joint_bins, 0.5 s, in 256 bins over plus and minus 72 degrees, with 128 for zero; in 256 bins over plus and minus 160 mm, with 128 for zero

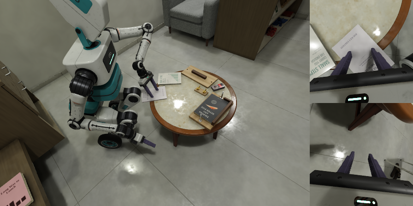R joints -35 6 12 119 18 -51 110, 333 -323 322, 57 0 -82, 71 -49 50, 50. L joints 82 29 -118 129 40 -68 -92, 348 60 439, 32 -16 -93, -45 -89 0, 70. Torso joints 13. Base. Camera 539 -796 1364, -15 62 -77, 99 6 -14

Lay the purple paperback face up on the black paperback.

128 128 128 128 128 128 128 99 133 132 134 133 136 129 128 106 128 128 128 128
